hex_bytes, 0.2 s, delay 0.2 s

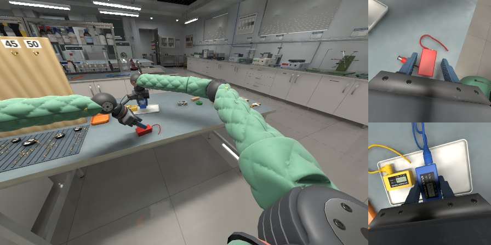R -310 364 869, -10 93 37, 97 0 25, 45. L -225 347 566, 46 75 48, 59 14 -79, 61. Camera 420, 0 52 86, 100 -1 0

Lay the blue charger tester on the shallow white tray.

7F37FF82D800800800AFA7D87F98297EB80C7EB72E
